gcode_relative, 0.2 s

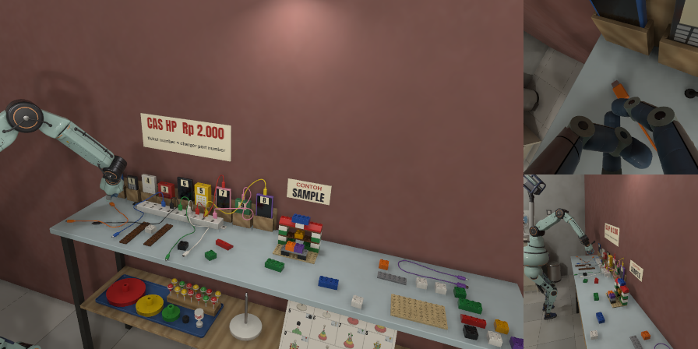R 504 -296 70, 49 45 -75, -14 -81 -57, 17, tips 0 28 103, 7 6 146, -9 7 148. Base. Camera -866 -1158 829, 91 13 -39, 15 -99 4

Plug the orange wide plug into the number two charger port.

G91 G1 X-11.3 Y-10.6 Z6.8 A-8.0 B-4.8 C6.3 S17.7
